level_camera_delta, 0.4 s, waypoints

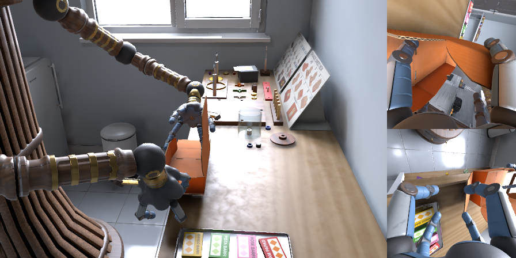R -101 695 885, 6 85 53, 77 -38 51, 91, tips 0 -55 179, 55 0 179, 0 55 179, -55 0 178. L -38 693 1282, -10 34 -93, 83 -48 -27, 195, tips 0 110 179, 110 0 179, 0 -111 179, -110 0 179. Base. Camera 799, -1 45 89, 100 3 0

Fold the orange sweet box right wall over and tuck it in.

R500535498502500500499t500500500i500500500m500500500r500500500 L500507500500500503500t500501500i527491485m500501501r501500500 B500500500
